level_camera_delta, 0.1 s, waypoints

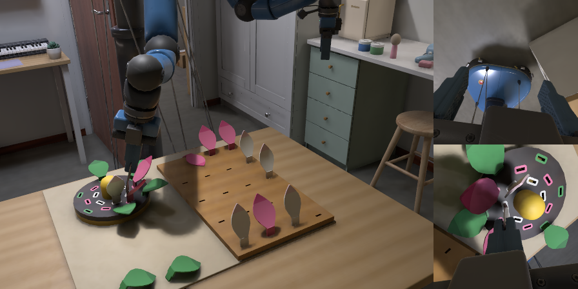R -210 472 838, -24 97 0, -97 -24 1, 3. L 364 390 1457, 0 100 0, -19 0 -98, 94. Base. Camera 581, -1 45 89, 100 3 0

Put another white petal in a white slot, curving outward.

R500508501500500500501 L500500500 B500500500
